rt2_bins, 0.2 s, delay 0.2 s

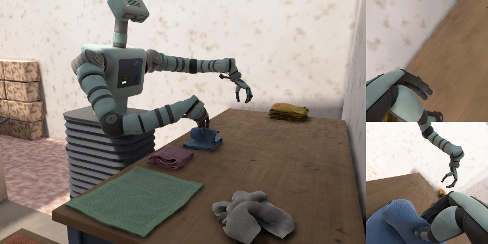R 501 -32 872, 0 38 -93, 0 93 38, 7, tips 13 27 105, 18 47 106, 4 47 106. L 563 356 942, 0 0 -100, -98 18 0, 32, tips 12 -17 105, 18 -61 106, 4 -62 105. Base. Camera 935 -1162 1214, -41 88 -25, 90 43 1

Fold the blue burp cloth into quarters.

0 128 122 118 131 127 128 255 128 128 128 128 128 128 128 128 128 128 128 128 128 128 128 154 128 128 128 128 128 128 128 128 128 128 128 128
